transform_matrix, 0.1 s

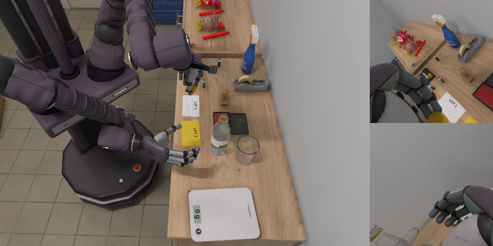R 608 110 160, 23 95 -22, 97 -23 5, 100, tips 15 -15 140, 21 100 141, 4 99 140, -12 100 136, -28 103 121. L 549 191 302, 0 0 -100, 50 -87 0, 23, tips 15 -23 139, 22 -61 141, 4 -61 141, -12 -55 136, -27 -58 121. Camera 957 -222 884, -44 41 -80, 69 73 -1
right matrix: 0.004 0.972 0.234 0.608 0.220 -0.229 0.948 0.110 0.975 0.047 -0.215 0.160; gripper: 0.100; thumb: 0.015 -0.015 0.140; index: 0.021 0.100 0.141; middle: 0.004 0.099 0.140; ring: -0.012 0.100 0.136; little: -0.028 0.103 0.121
left matrix: 0.867 0.499 0.002 0.549 0.499 -0.867 0.000 0.191 0.002 0.001 -1.000 0.302; gripper: 0.023; thumb: 0.015 -0.023 0.139; index: 0.022 -0.061 0.141; middle: 0.004 -0.061 0.141; ring: -0.012 -0.055 0.136; little: -0.027 -0.058 0.121

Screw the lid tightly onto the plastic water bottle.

right matrix: 0.004 0.938 0.348 0.620 0.041 -0.348 0.937 0.142 0.999 0.010 -0.040 0.129; ring: -0.013 0.100 0.136
left matrix: 0.867 0.499 0.000 0.549 0.499 -0.867 0.001 0.191 0.001 -0.001 -1.000 0.302; gripper: 0.008; thumb: 0.017 -0.044 0.134; index: 0.020 -0.046 0.136; middle: 0.005 -0.052 0.137
